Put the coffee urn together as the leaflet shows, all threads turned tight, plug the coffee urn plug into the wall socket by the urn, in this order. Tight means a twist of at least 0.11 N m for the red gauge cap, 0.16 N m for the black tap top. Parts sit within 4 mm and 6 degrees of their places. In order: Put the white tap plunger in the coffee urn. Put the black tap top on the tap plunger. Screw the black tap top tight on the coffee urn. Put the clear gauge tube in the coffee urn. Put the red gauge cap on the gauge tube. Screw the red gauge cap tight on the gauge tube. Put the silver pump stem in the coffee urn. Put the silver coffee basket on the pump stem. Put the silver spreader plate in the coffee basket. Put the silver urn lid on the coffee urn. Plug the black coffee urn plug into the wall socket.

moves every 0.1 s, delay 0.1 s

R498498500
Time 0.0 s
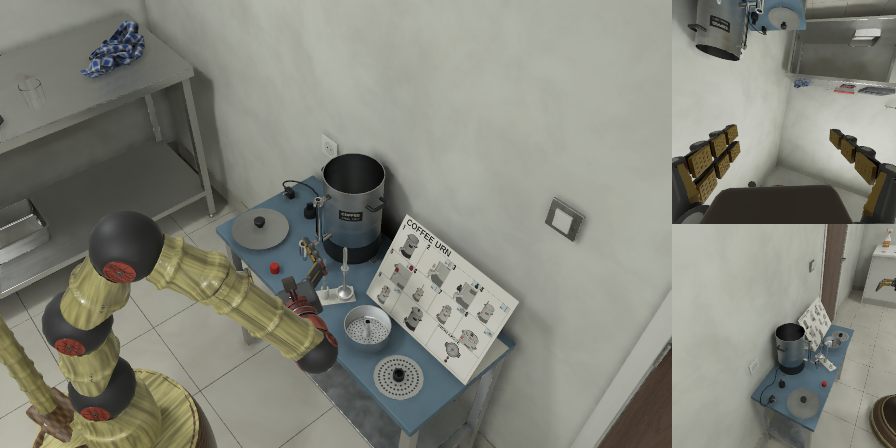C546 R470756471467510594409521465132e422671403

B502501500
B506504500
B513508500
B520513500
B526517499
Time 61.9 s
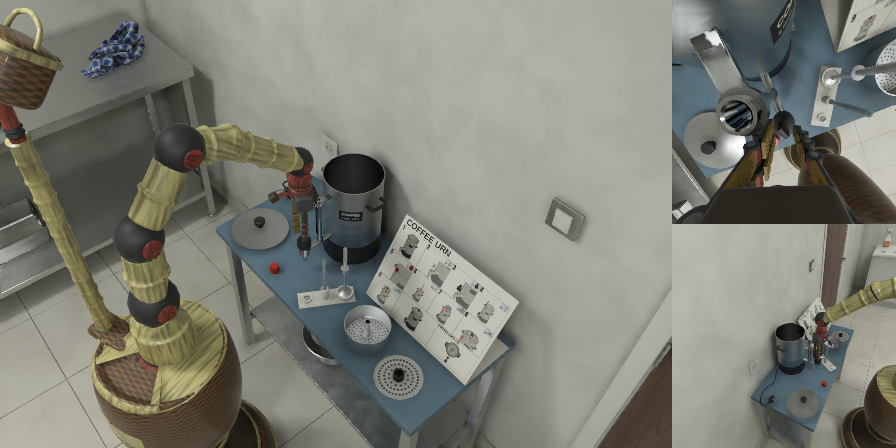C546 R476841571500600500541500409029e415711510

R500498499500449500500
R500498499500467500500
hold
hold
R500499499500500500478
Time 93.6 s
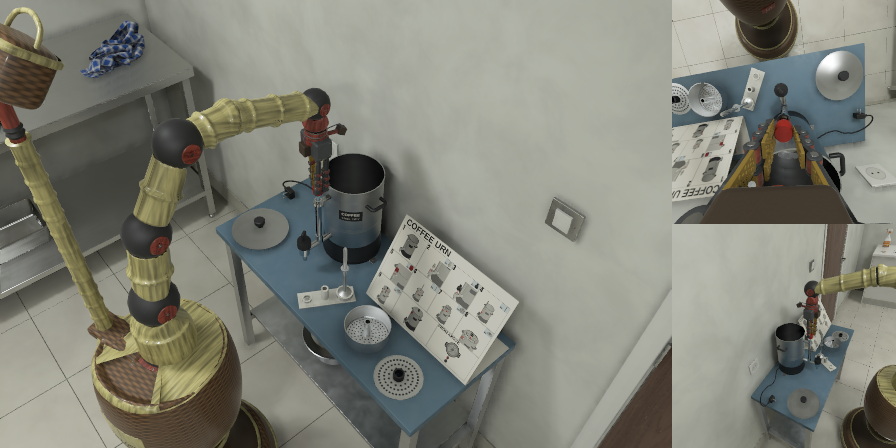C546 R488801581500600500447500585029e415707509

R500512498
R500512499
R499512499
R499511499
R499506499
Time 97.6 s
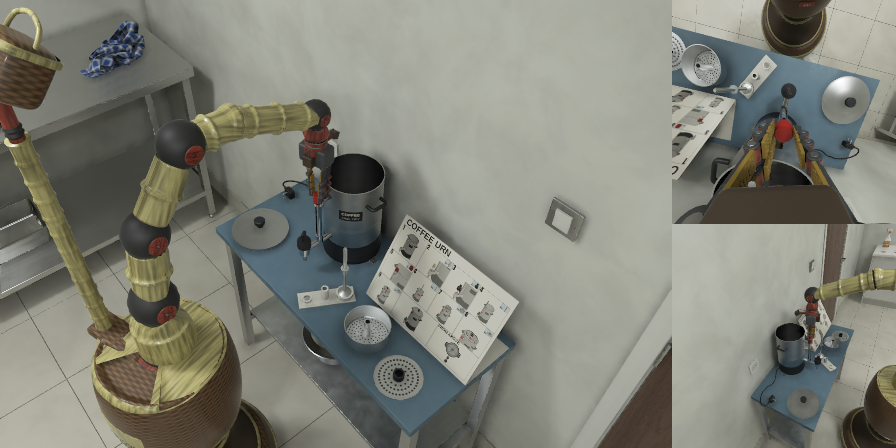C546 R488809581500600500418500557029e416709510

hold
hold
hold
hold
hold
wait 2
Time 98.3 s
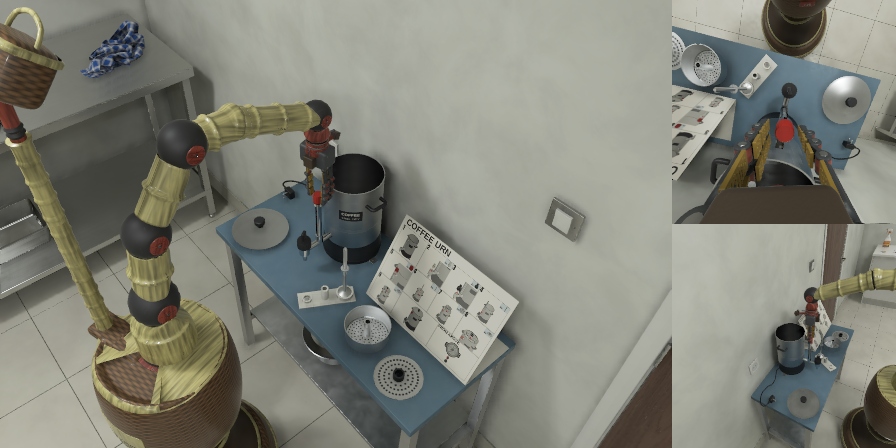C546 R489810581500600500418500557046e416709511

R499499499500496499500
R499499499500476500500
R499498499500455500500
R500498499500444500500
R500499499500442500500
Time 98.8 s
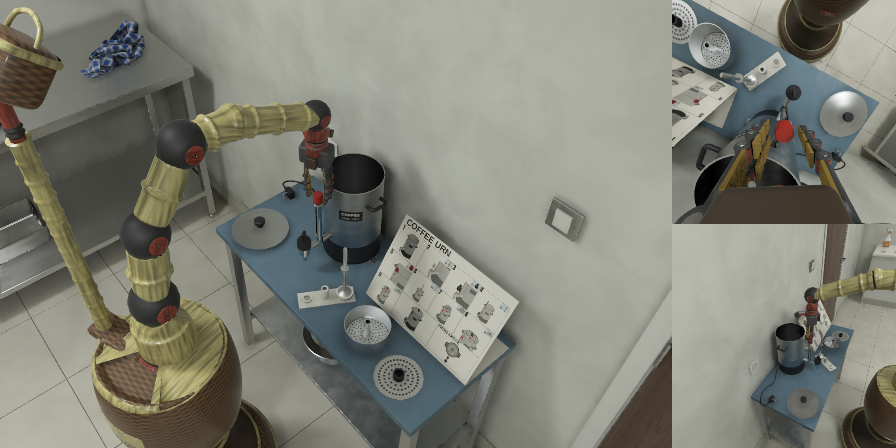C546 R488809581500600500404500528046e416709510

R500499499500442500500
R500498499500442500500
R499498499500442500500
R499499499499442500500
R499499499499442500500
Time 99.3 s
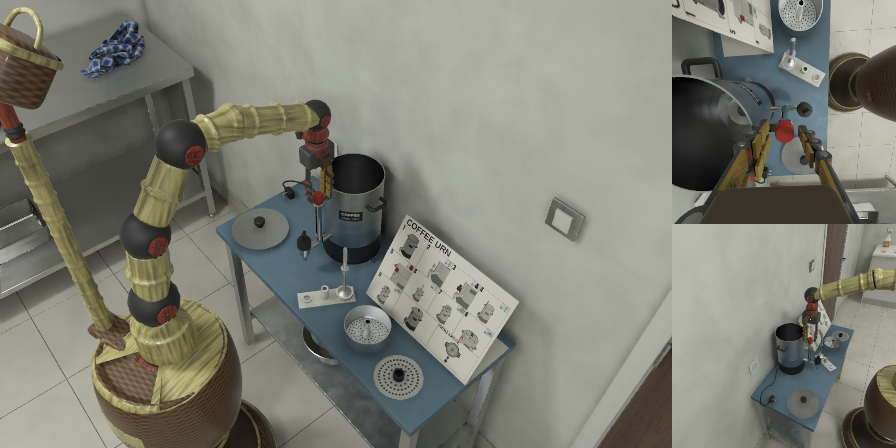C546 R488809581500600500428500430046e416709510

R500499499500442500500
R500498499500442501500
R500498499500442501500
R500498499500442500500
R500499499500442500500
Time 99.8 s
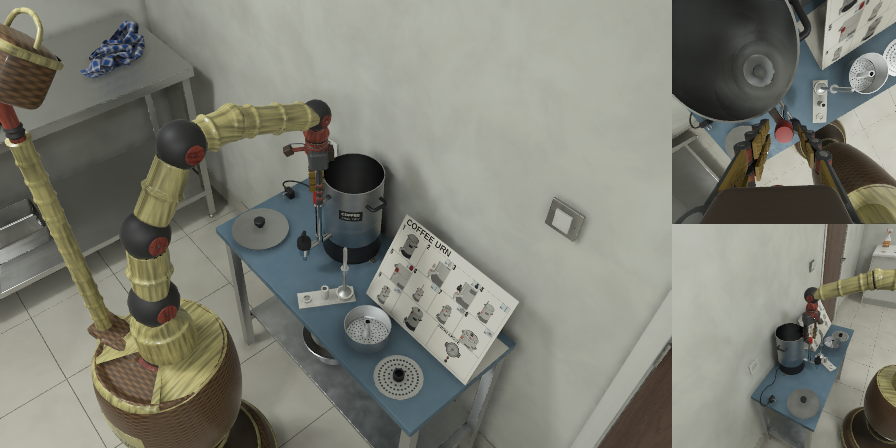C546 R488809581500600500525500403046e416709511

R499499499500442500500
R499499499500442500500
R499498499500442500500
R499498499500442500500
R500499499500442500500
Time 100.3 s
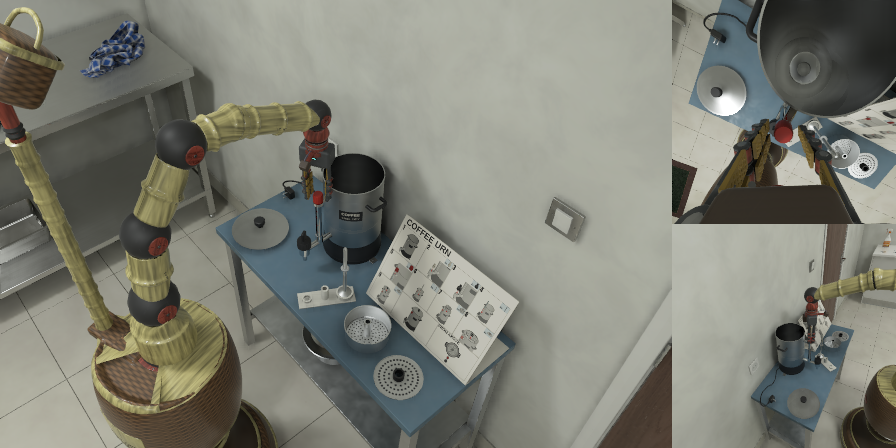C546 R488809581500600500597500474046e416709510

R500499499500442500500
R500498499500443500500
R499498499500442500500
R499498499500442500500
R499499499500442500500
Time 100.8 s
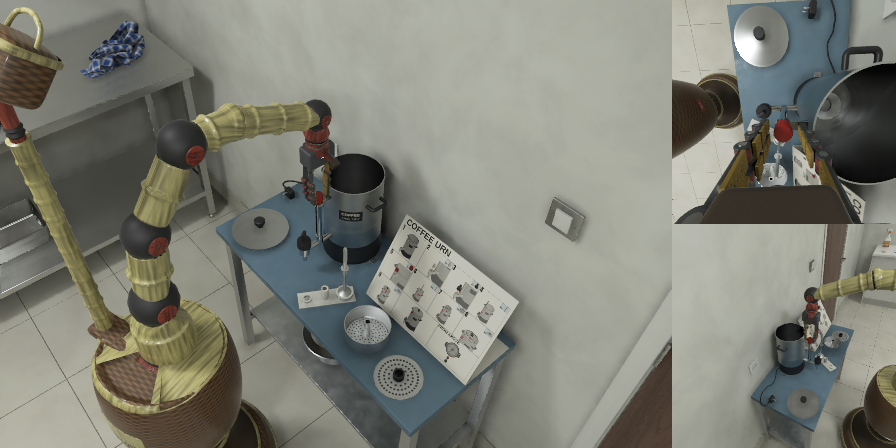C546 R488809581500600500570500571046e416709510

R500499499500442500500
R500499499500442500493
R500498499500442500500
R499498499500446500460
R499498499500466500460
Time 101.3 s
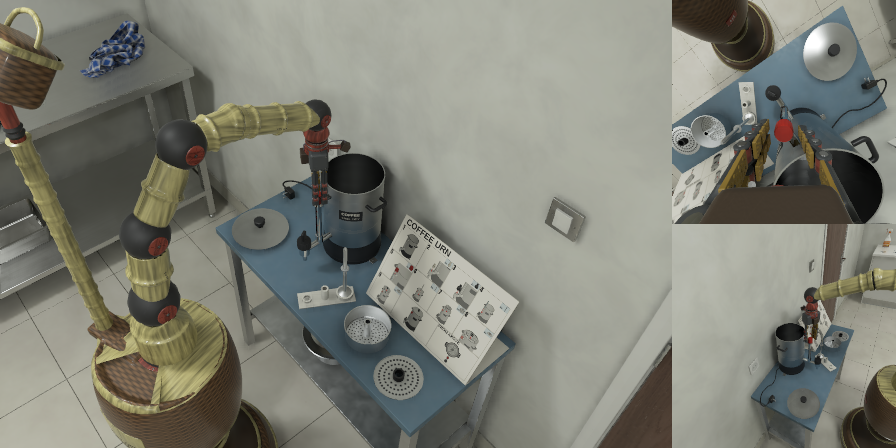C546 R488810581500600500473500596046e416709511

R499499499500487500460
R500499499500498500460
hold
hold
hold
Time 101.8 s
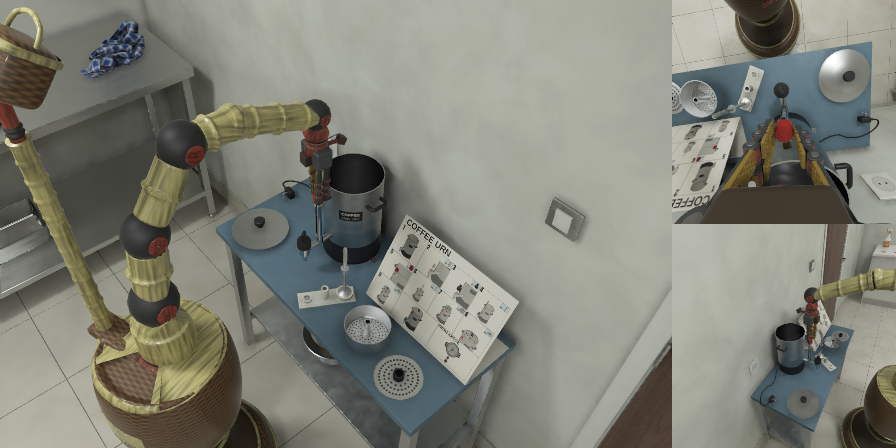C546 R488810581500600500445500584030e416709511

hold
hold
hold
R500498499500523500500
R500498499501547500500
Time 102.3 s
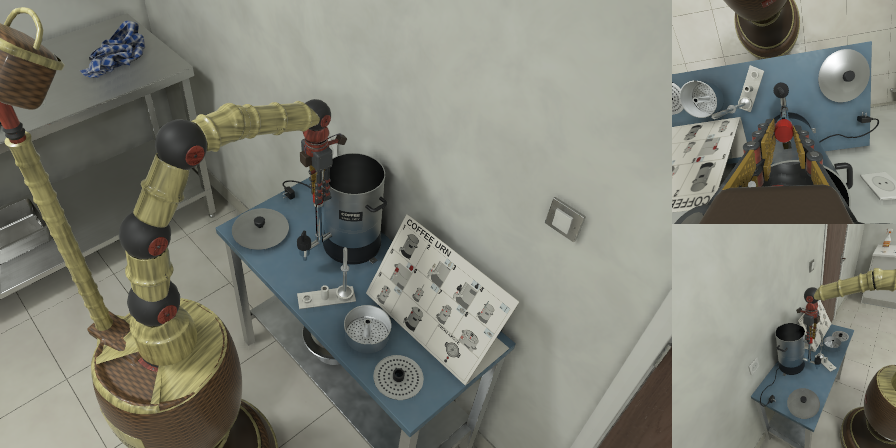C546 R488810581500600500445500584029e416709511

R500498499501557499500
R500498499500558499500
R500498499500558500500
R500498499501558499500
R500498499501558499500
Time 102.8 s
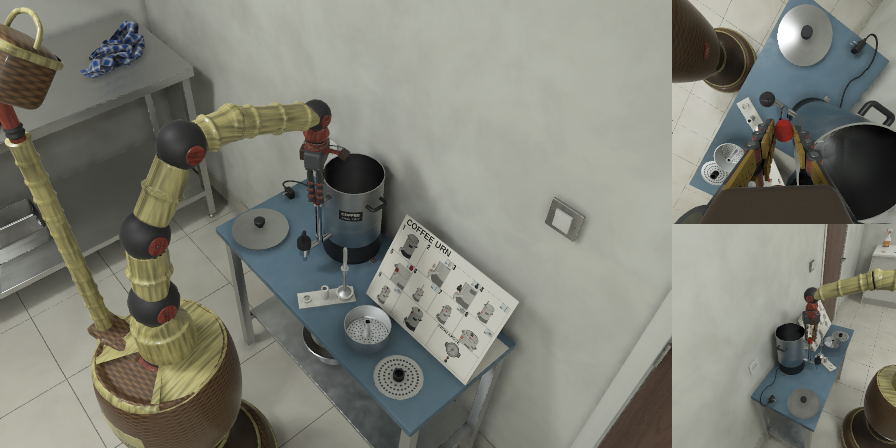C546 R488810581500600500536501593029e416709511

R500498500500558499500
R500498500500558499500
R500498500501558499500
R500499500501558499500
R500499500501558499500
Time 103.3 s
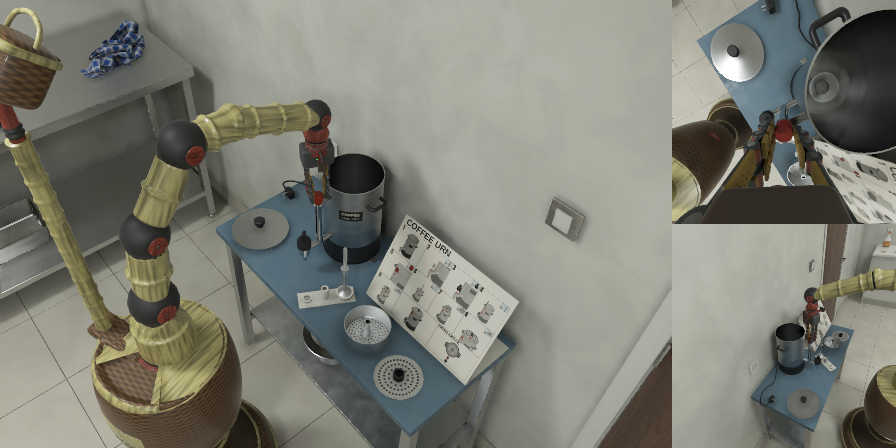C546 R488810581500600499599500515029e416709511

R501498500501558499500
R501499500500558499500
R501499500500559499500
R501499500500559499500
R501499500500558499500
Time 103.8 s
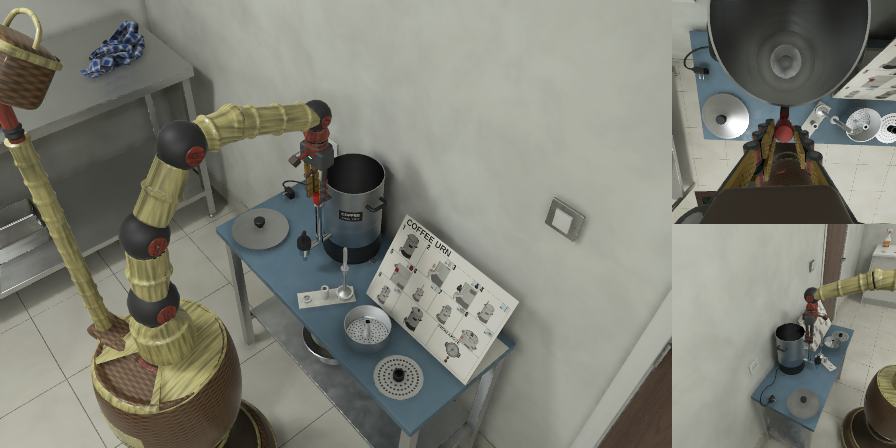C546 R488810581499600500561500421029e417709511

R501499500500558499500
R501499499500558499500
R501499499500558499500
R501499499499558499500
R501499499499558499500
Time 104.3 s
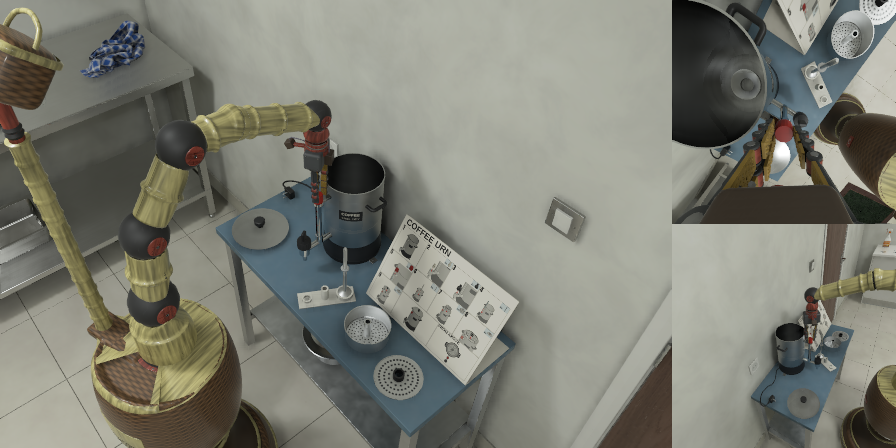C546 R488810581499600500462500408029e416709511

R501499499500558499500
R501498499500558499500
R501498499500558499500
R501498499500558499500
R501498499500558499500
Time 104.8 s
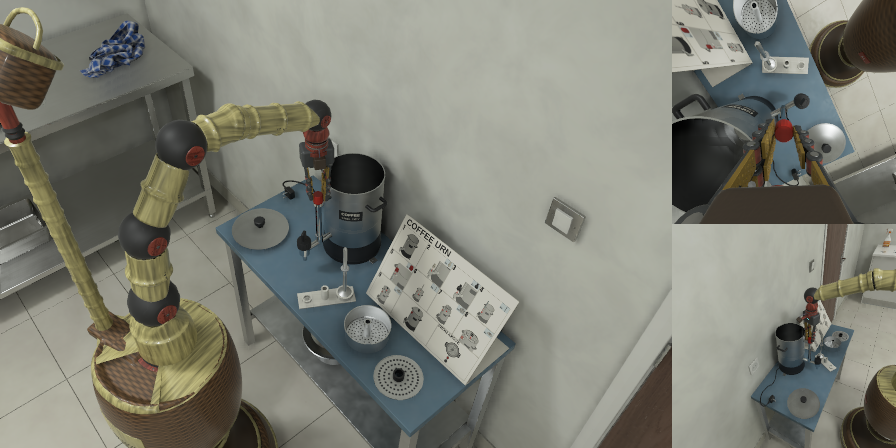C546 R488810581500600500401500487029e416709511

R500498499500554499500
R500498499500535499500
R500498499500514499500
hold
hold
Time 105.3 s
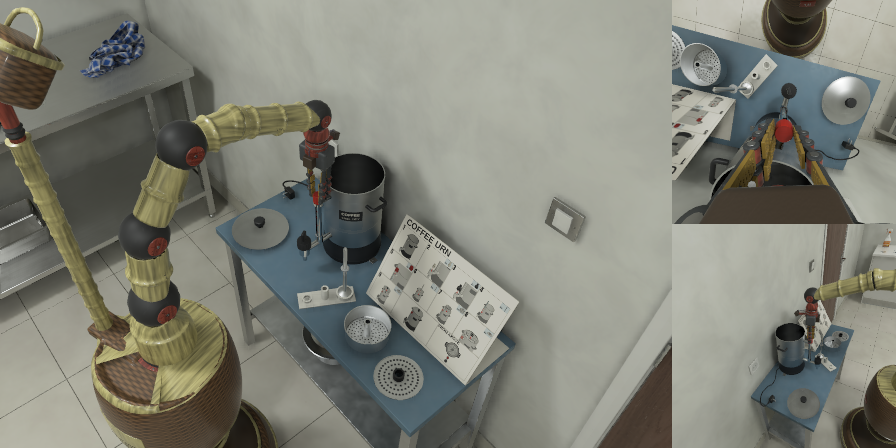C546 R488810581499600500418500557029e416709511

hold
hold
R500498499500500499517
hold
hold
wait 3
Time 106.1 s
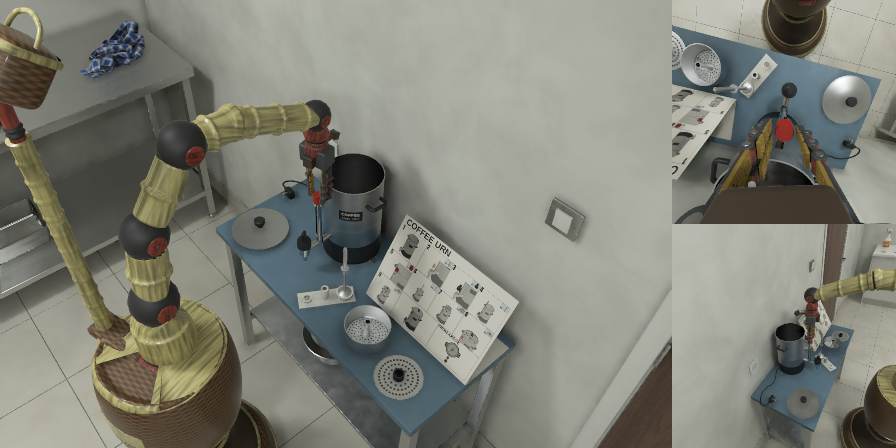C546 R488810581500600500418500557042e416709510

R499499498500487500500
R500499499500465500500
R500499499500448500500
R500498499500443500500
R499498499499442500500
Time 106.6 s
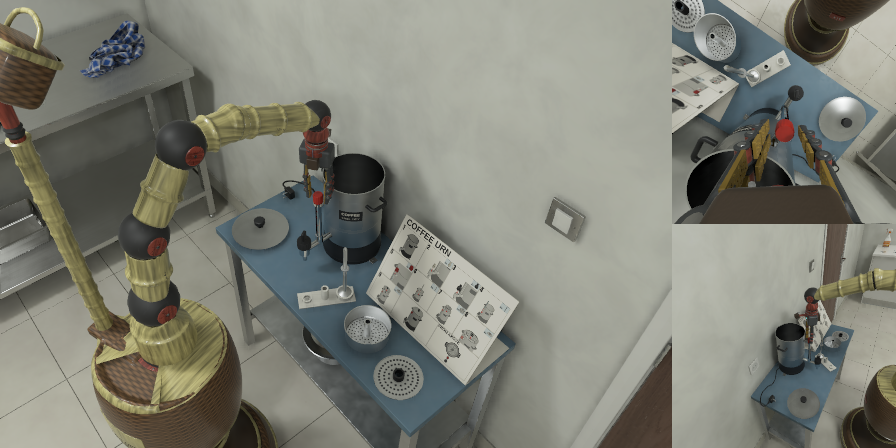C546 R488810581500600500402500518046e416709510

R499498499499442500500
R499499499500442501500
R500499498500442501500
R500499498500442500500
R500498499500442500500
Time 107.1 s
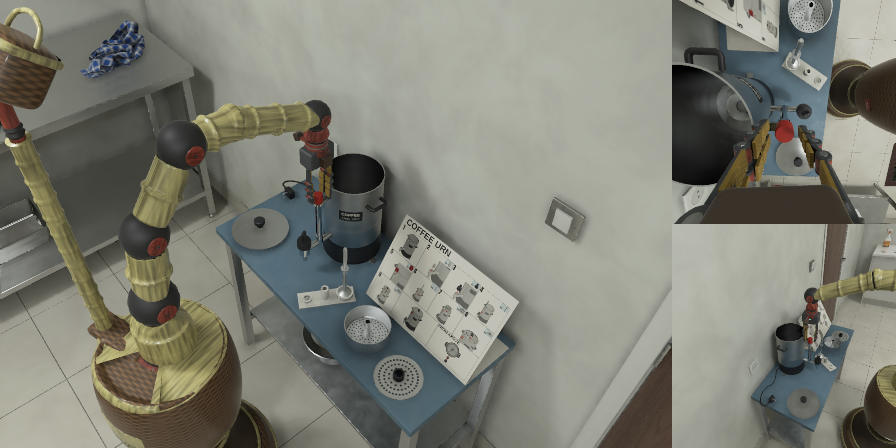C546 R488810581500600500436500423046e416709511

R499498499500442500500
R499498499500442500500
R499499499500442500500
R500498499500442500500
R500499499499442500500
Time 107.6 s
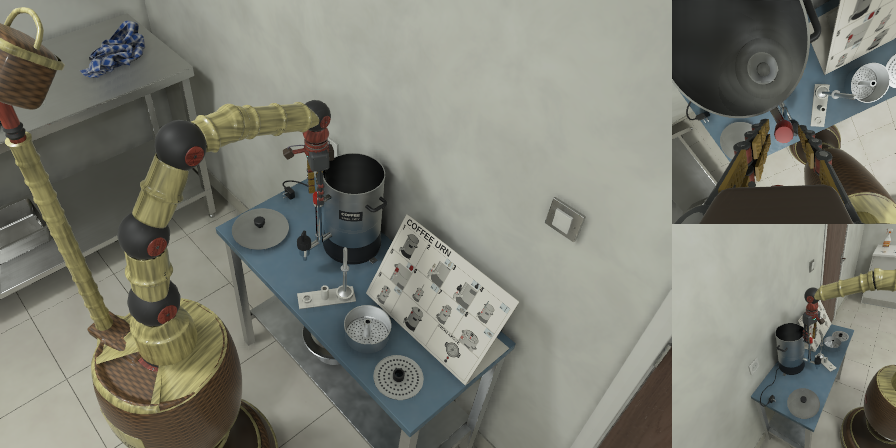C546 R488810581500600500535500406046e416709510

R500499499499442500500
R499499499500442500500
R500498499500442500500
R500498499500442500500
R500498499500442500500
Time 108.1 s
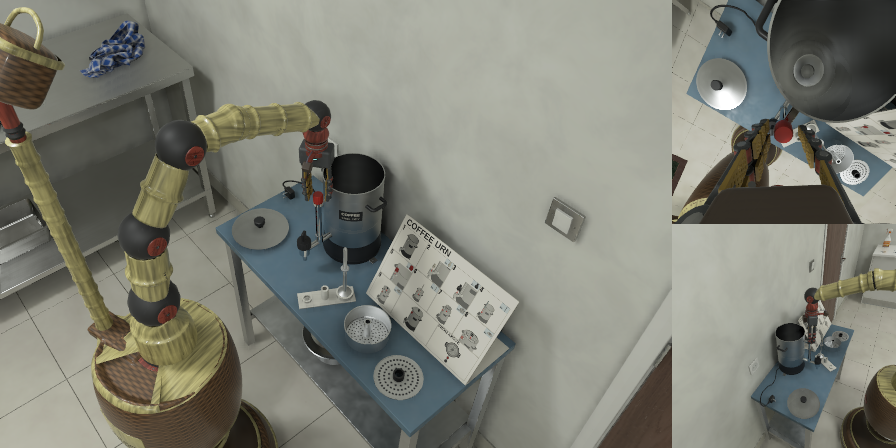C546 R488810581500600500599500484046e416709510

R499499499500442500500
R499498499500442500500
R499498499499442500500
R500498499500442500500
R500499499500442500500
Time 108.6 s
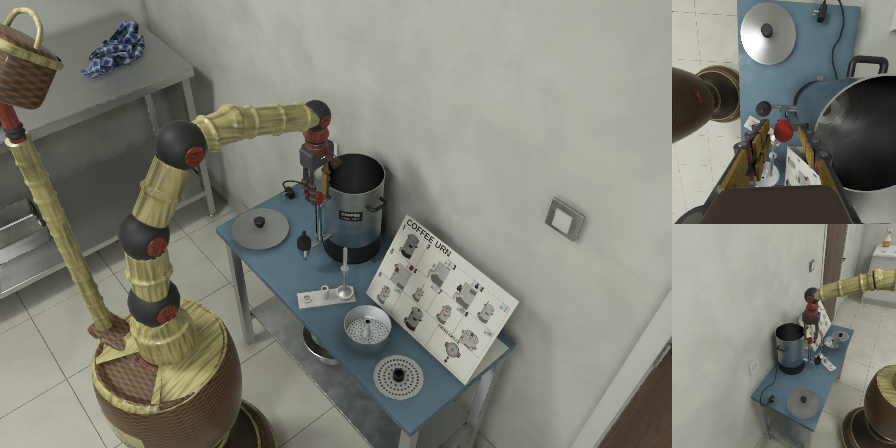C546 R488810581500600500563500578046e416709510

R500499499500442500500
R499499499500442500493
R499498499500442500500
R499498499500455500460
R499498499500477500460
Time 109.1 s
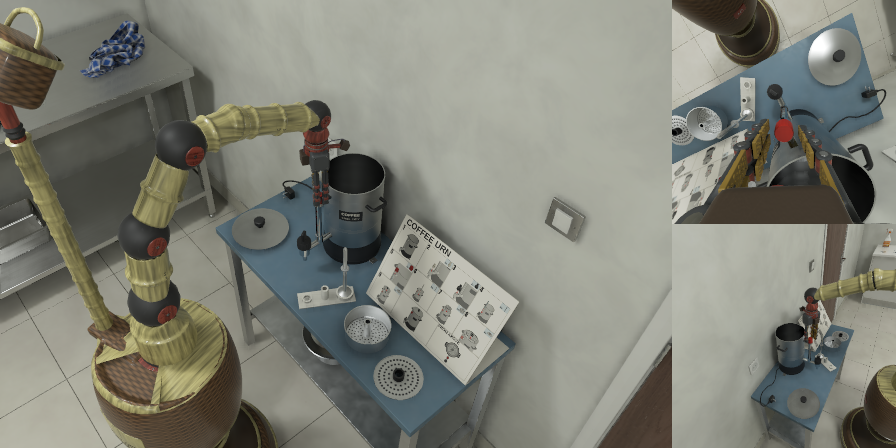C546 R488810581500600500463500593045e416709510

R499499499500494500460
Re505498505
hold
hold
hold
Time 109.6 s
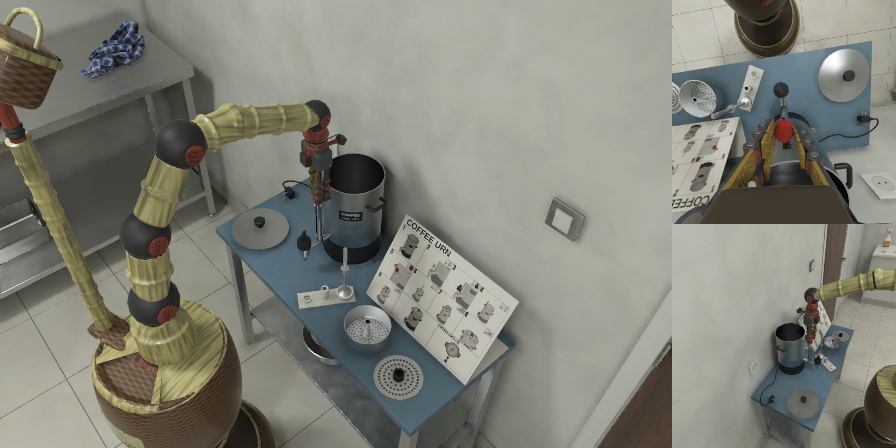C546 R488810581500600500445500584029e416709510

hold
hold
hold
R500499499500523500500
R500499499500547500500
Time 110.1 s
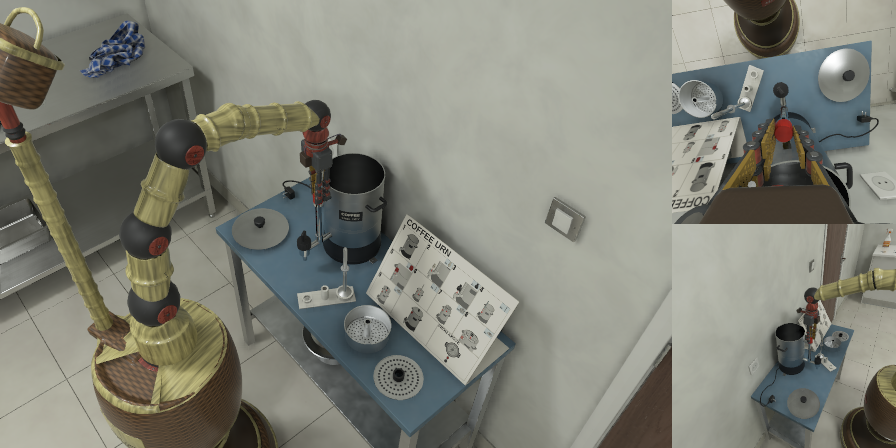C546 R488810581500600500445500584029e416709510

R500499499500557500500
R500499499500558500500
R500499499500558500500
R500499499500558499500
R500499499500558499500
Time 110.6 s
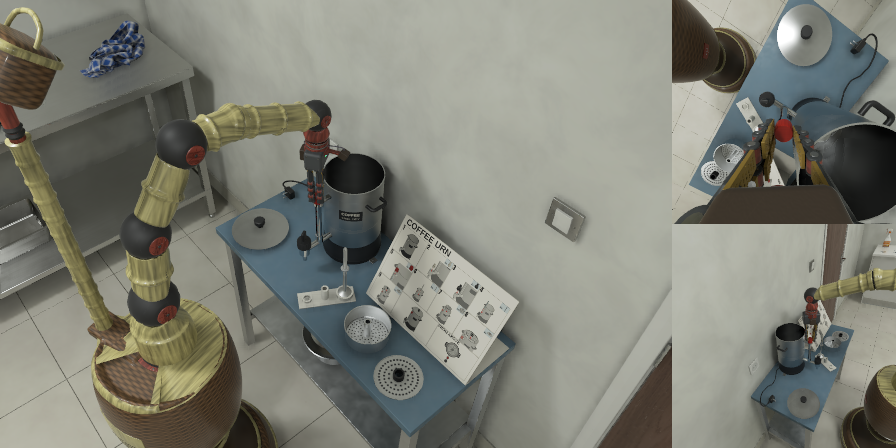C546 R488810581500600500537500593029e417709511

R500499499501558499500
R500499500501558500500
R500499500501558499500
R500499500500558499500
R500499500501558499500
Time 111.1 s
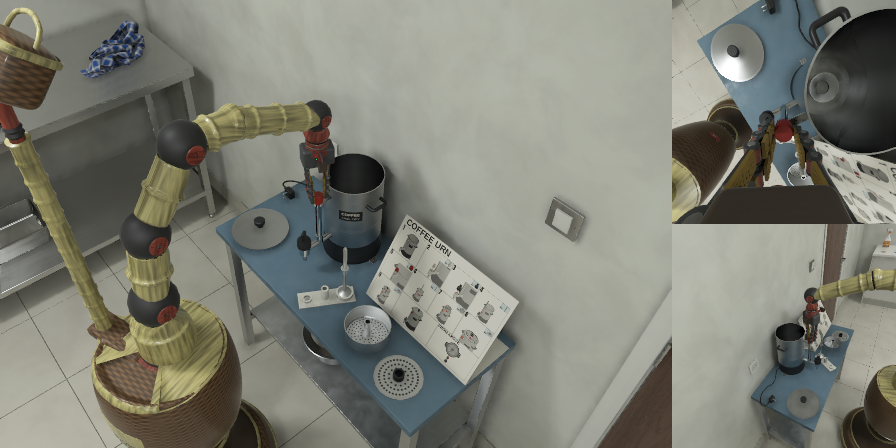C546 R488810581500600500599500515029e417709511

R500499500501558499500
R500499500501558499500
R501499500500558499500
R501499500500559499500
R501499500500559499500
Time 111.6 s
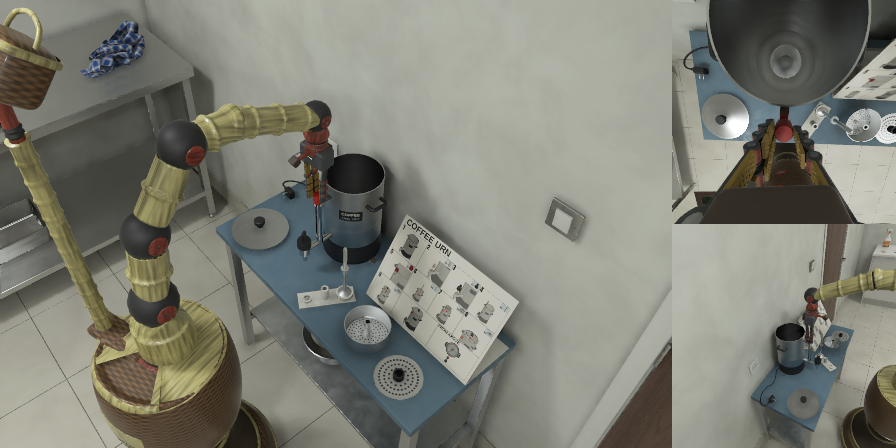C546 R488810581499600500562500421029e417709511

R501499500500558499500
R501499500500558498500
R501499500500558499500
R501499499500558499500
R501499499500558499500
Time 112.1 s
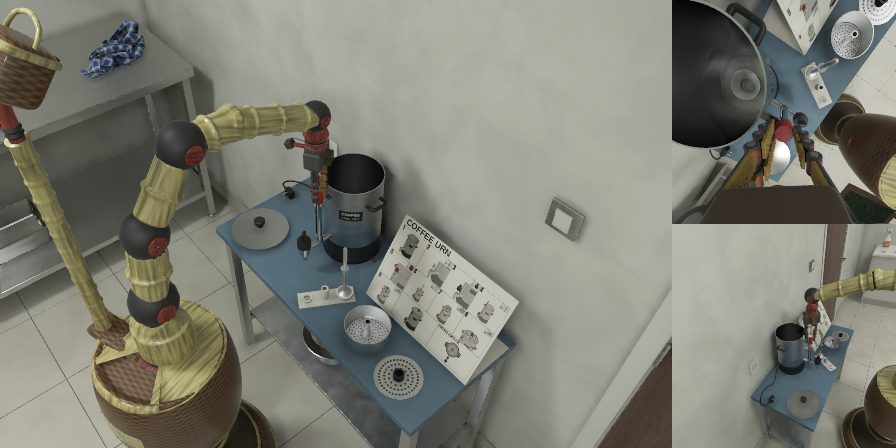C546 R488810581500600500462500408028e416709511

R501499499500558499500
R501499499500558499500
R501499499500558499500
R501499499500558499500
R501499498500558499500
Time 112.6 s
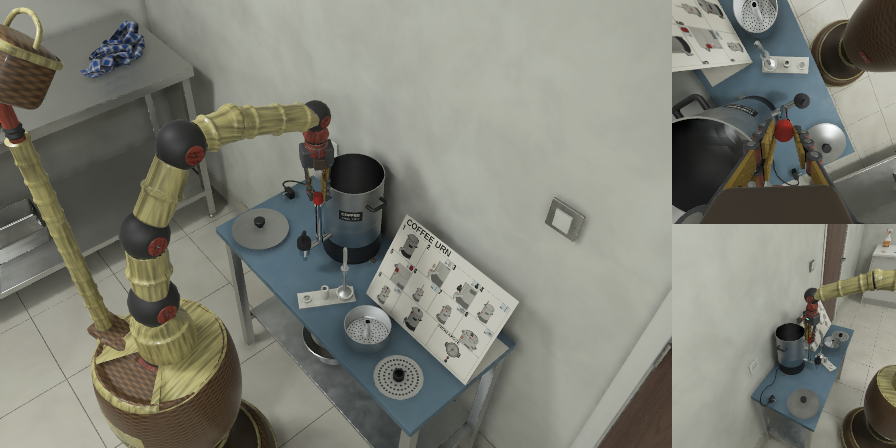C546 R488810581500600500401500487028e416709511

R501499498500555500500
R501499498500535500500
hold
R500499498500502499500
hold
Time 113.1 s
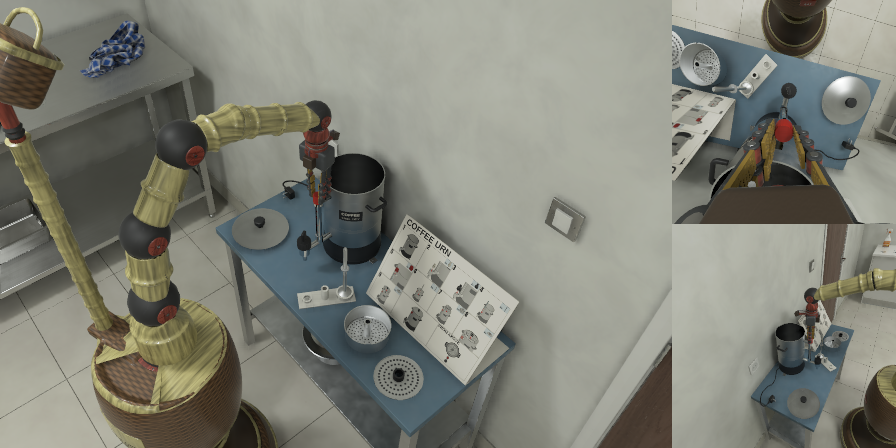C546 R488810581500600500418499557028e416709511

hold
R500499498499500500517
hold
hold
hold
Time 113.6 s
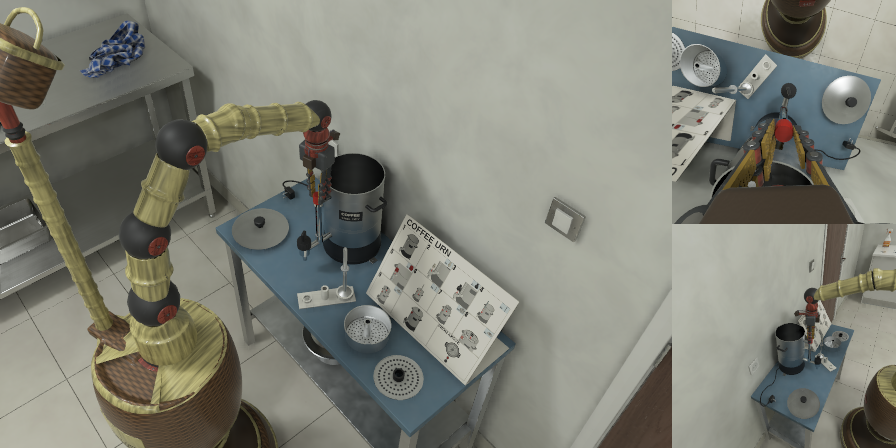C546 R488810581500600500418500557028e416709511

hold
R500498499
hold
hold
R500499499500496500500
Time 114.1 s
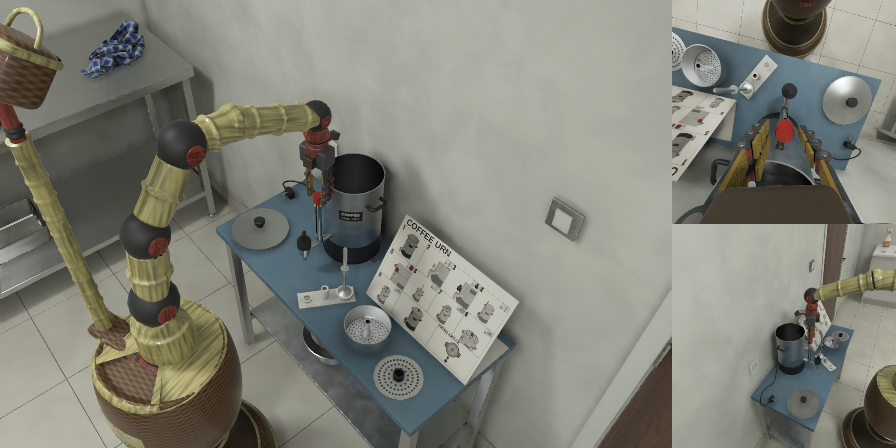C546 R488810581500600500418500557046e416709511

R500499499501479500500
R499499499501460500500
R499498499500450500500
R499498499500449500500
R500498499500449500500
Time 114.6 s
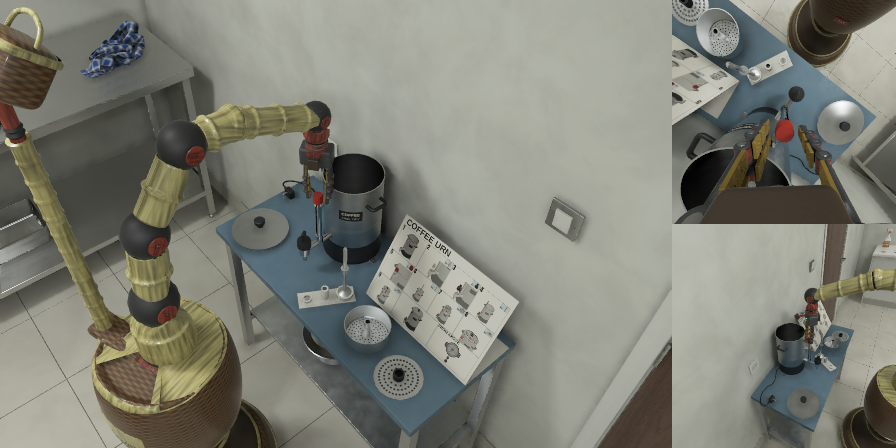C546 R488810581500600500401500513046e416709511

R500498499500448500500
R499498499500448500500
R499499499500448500493
R499499499500449500500
R500498499500452500460
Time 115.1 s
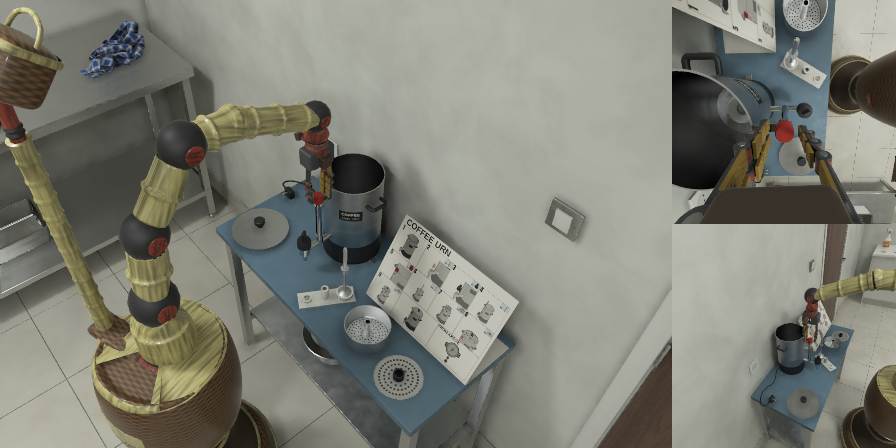C546 R488810581500600500431500428046e416709510

R500498499500469500460
R500498499500488500460
R499499499500499500461
hold
R500498500
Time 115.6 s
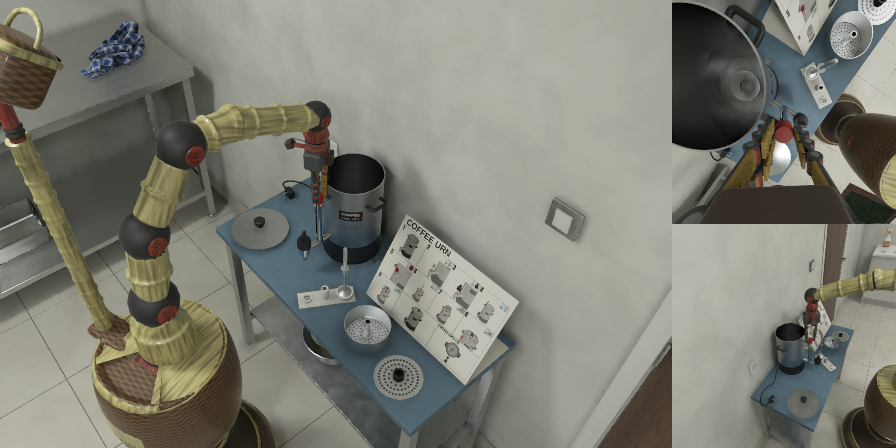C546 R488810581500600500470500404029e416709510

R500498500500500500500
hold
hold
hold
R500498500500522500500
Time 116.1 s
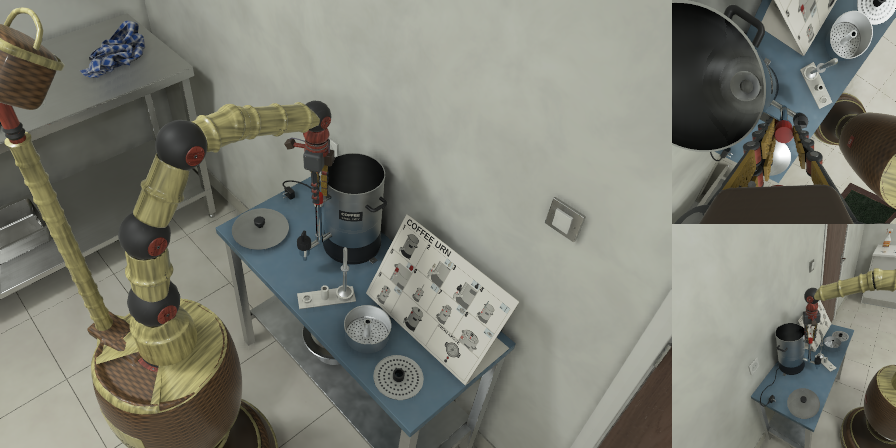C546 R488810581500600500470500405029e416709511

R500498500500544500500
R500498500500555499500
R500498500500555499500
R500499500500555500500
R500499500501556500500
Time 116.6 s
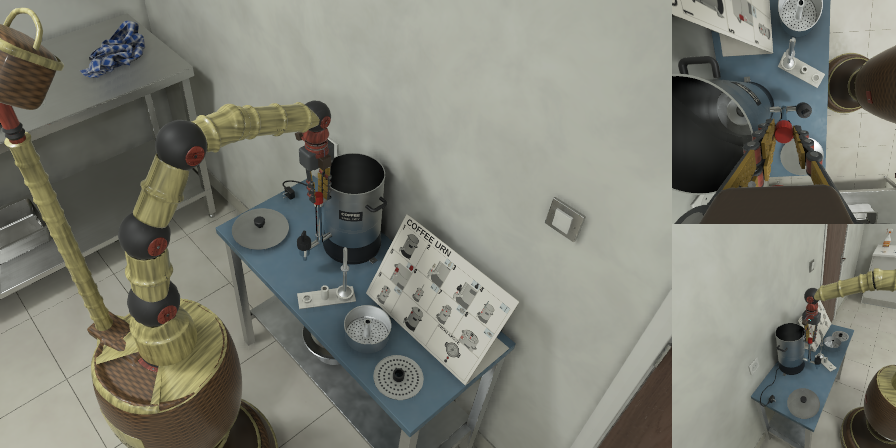C546 R488810581500600500416500445029e416709511

R500499500500556499500
R501499500500554499500
R501498500500546499500
R501498499501536499500
R500498498501525499500
